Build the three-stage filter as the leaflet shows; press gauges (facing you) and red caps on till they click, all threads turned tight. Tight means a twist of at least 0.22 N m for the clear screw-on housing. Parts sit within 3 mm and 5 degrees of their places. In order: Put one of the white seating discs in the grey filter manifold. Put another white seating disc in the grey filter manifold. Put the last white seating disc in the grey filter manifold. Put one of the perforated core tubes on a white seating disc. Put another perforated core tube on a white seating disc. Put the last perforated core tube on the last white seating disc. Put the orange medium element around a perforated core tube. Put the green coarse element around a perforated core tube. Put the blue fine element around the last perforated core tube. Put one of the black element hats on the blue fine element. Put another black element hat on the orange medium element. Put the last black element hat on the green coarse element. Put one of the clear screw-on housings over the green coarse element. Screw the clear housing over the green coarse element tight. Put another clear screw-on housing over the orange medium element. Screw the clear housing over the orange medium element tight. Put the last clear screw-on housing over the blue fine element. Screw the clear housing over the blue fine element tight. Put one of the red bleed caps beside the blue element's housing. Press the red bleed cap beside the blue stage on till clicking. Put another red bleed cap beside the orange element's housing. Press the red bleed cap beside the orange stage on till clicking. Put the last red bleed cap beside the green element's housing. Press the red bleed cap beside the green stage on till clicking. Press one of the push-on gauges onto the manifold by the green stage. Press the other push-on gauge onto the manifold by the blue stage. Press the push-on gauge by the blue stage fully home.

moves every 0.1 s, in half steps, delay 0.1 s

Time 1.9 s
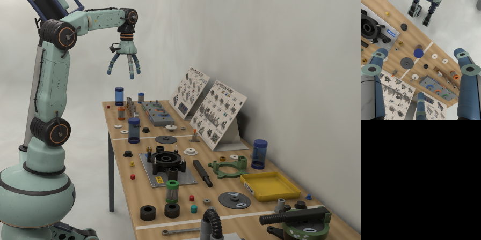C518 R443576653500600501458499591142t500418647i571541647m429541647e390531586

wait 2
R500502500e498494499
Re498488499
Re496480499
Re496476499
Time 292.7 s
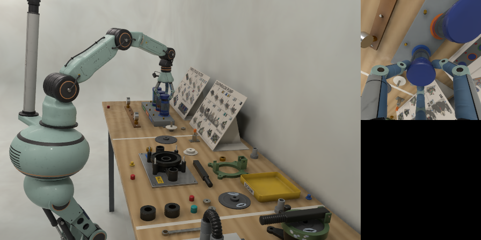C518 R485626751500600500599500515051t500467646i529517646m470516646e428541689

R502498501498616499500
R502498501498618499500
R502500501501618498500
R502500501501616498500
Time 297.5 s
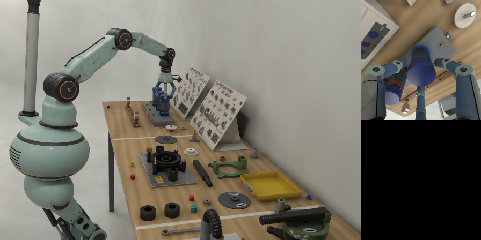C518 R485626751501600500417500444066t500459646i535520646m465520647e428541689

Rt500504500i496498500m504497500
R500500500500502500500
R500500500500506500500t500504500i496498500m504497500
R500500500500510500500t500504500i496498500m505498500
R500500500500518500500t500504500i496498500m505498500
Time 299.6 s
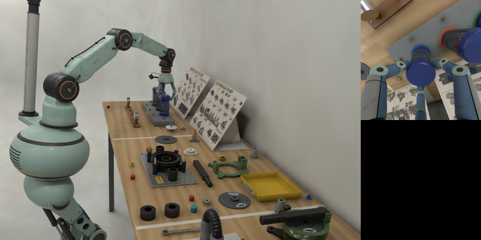C518 R485627751500600500577500564051t500466646i529517646m472516646e428542689

R500500503498616499500
R500500503498618499500
R500500503501616498500
R502500501501616498500
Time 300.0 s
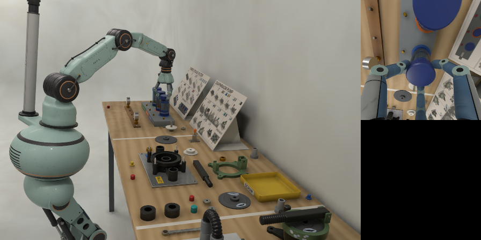C518 R485627751500600500598500483051t500466646i529517646m471516646e428542689

R502500501498618499500
R500500503498616499500
R500500503500614497500
R502500501501616498500i475484488m527485487
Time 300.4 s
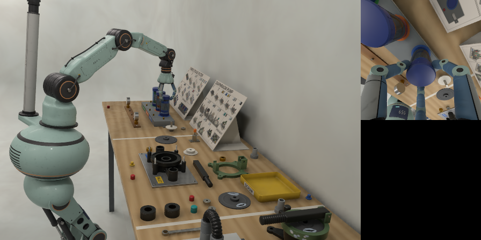C518 R485627751500600500540500408051t500467646i529517646m471516646e428542689

R502500501500618500500
R502500501498616499500
R502500501498608499500
R502500501500568500500
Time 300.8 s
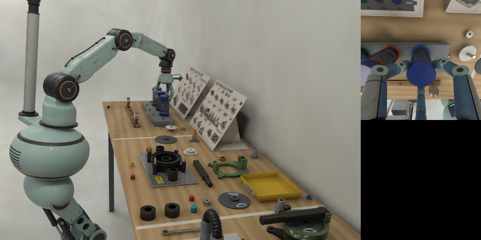C518 R485627751500600500457500410051t500467646i530517646m472517646e428542689

R500500500500524500500
hold
hold
Rt500516495i480487492m520488492
R502498501500498500500t500506498i493495498m507496498
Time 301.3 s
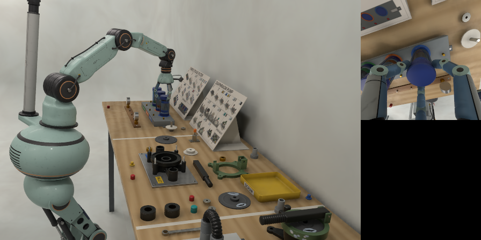C518 R485627751500600500448500415051t500467646i530517646m472517646e428542689

R502498501500494500500t500499500i501500500m499501500
R501500498500486500500t500497500i503501500m498501500
R500500500500454500500t500495500i504502500m496502500
R500500500500420500500t500494500i505502500m495503500
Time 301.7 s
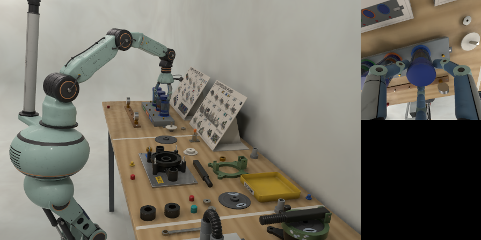C518 R485627751500600500456500410057t500464646i532518646m469518647e428542689

R500500500500404500500i503502500m495503499
R500500500500402500500m497501500
R500500500500402500500m499500500
R500500500500402503500
